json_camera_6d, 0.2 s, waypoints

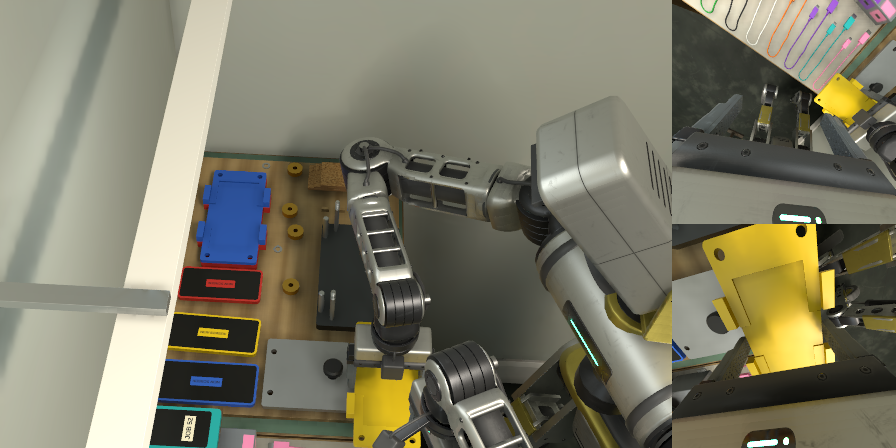R 80 244 1389, -4 65 76, 100 5 1, 99. L 123 295 1104, -4 64 76, -31 -73 60, 110. Base. Camera 2103, 4 -65 -76
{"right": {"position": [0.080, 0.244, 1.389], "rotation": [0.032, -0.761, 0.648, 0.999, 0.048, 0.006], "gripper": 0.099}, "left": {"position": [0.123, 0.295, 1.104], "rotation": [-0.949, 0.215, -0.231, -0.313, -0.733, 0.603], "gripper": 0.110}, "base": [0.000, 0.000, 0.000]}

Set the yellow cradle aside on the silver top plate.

{"right": {"position": [0.078, 0.251, 1.396], "rotation": [0.041, -0.767, 0.641, 0.998, 0.059, 0.006], "gripper": 0.089}, "left": {"position": [0.123, 0.295, 1.104], "rotation": [-0.949, 0.215, -0.231, -0.313, -0.733, 0.603], "gripper": 0.110}, "base": [0.000, 0.000, 0.000]}
